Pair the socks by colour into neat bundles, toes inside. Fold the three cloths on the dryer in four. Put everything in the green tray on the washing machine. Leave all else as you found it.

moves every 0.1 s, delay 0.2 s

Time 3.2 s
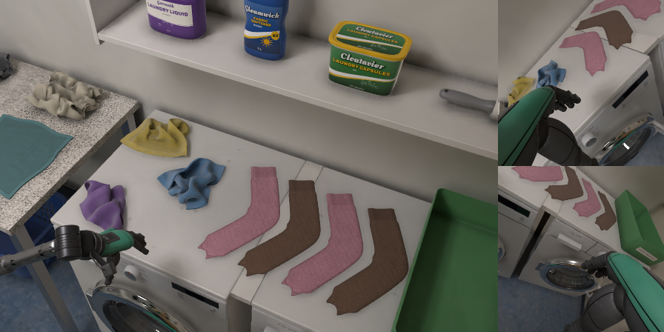C547 R484777336499600500563501578096t515488623i521606624m504606625r487607622l472604602e480719232 L428776420499600500437500422096t515512623i521394624m504394625r487393622l472396602e336767402

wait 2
R502499499
R504499497
R507499495500500501500e498512495
R509500495500499502500e497515494
R509500495500498502500e496517494
R507501496500496503500e498525495
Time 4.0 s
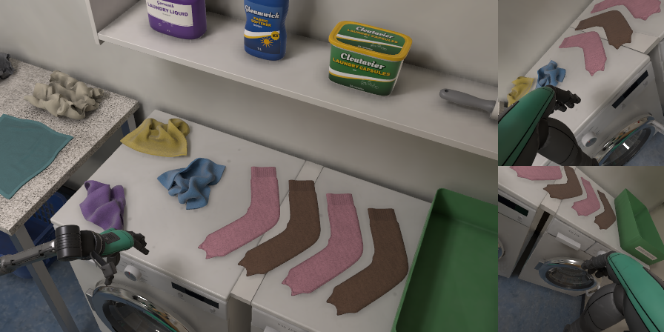C547 R486777334499600499563501578096t515488623i521606624m504606625r487607622l472604602e480722230 L428776420499600500437499423096t515512623i521394624m504394625r487393622l472396602e336767402

R505500499500494503500e498528496
R501502503500491504500e500531501 Le502503500
R496503508501488505500
R490500515502485504500 L500498500
R484501519502482504500e505537520
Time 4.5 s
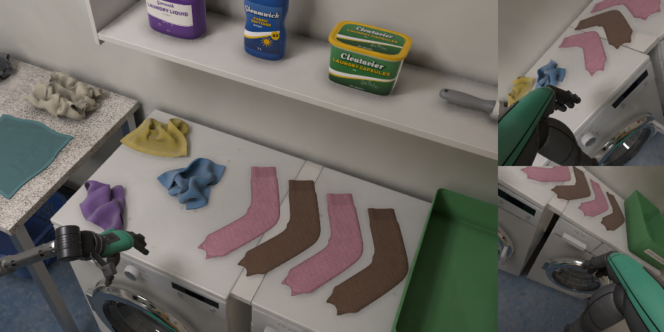C547 R488777334493600499554505584096t515488623i521606624m504606625r487607622l472604602e479734228 L428776420499600500437499423096t515512623i521394624m504394625r487393622l472396602e337768402

R479498525502479503500e507535526
R476496529502476501500e509527532
R472493530503475499500e509521535
R470491530503474498500e509516537
R469489528503475497500e508510537
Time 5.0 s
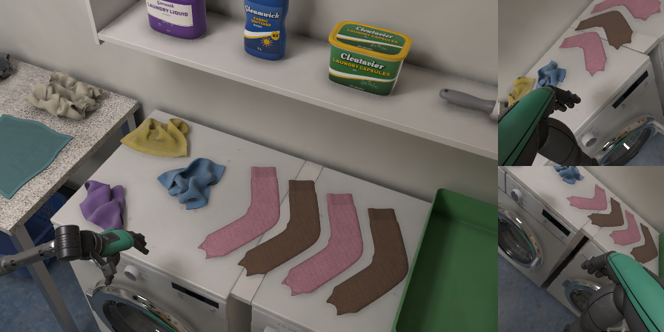C547 R478777346488599499521504598096t515488623i521606624m504606625r487607622l472604602e482750239 L428776420499600500437500423096t515512623i521394624m504394625r487393622l472396602e337767402

R470489526502476496500e508504536
R472489522502478495500e507501533
R475490519502480495500e505499529
R480492514502484496500e503499523
R485494510501489497500e502496517
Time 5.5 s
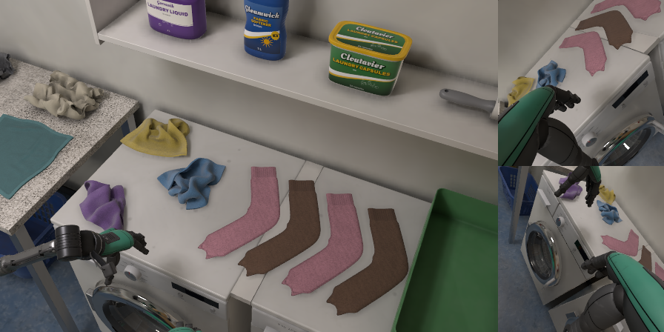C547 R464772359496600499479500598096t515488623i521606624m504606625r487607622l472604602e486755258 L428776420499600500437499423096t515512623i521394624m504394625r487393622l472396602e337767402

R491497505500493498500e502497510
R496497503
hold
R500500500501500500500
R500500499
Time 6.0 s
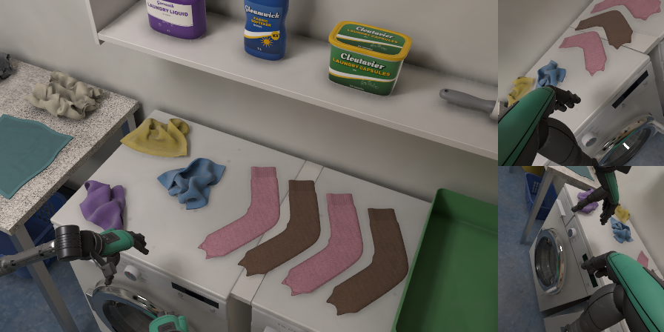C547 R458770363500600499464501593096t515488623i521606624m504606625r487607622l472604602e487754266 L428776420499600500437499423096t515512623i521394624m504394625r487393622l472396602e337767402

hold
hold
B503498500
B506496500
B511493499
